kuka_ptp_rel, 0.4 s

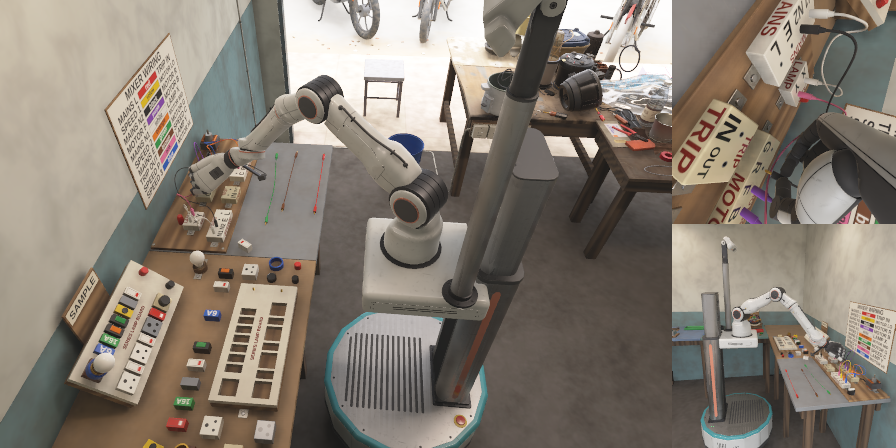R joints 32 56 83 -62 -35 -24, 804 -368 73, 64 -58 -51, 55 81 -23, 0, tips 25 55 154, 26 79 156, 9 64 88, -15 61 79, -32 60 72. Torso joints 584. Base. Camera 186 869 1132, 7 -70 -71, -100 -9 0

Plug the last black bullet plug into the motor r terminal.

PTP_REL {A1 -0.49, A2 1.88, A3 -2.32, A4 -0.34, A5 0.53, A6 0.51}
SET_little({little_x 0.5, little_y -1.1, little_z 0.3})
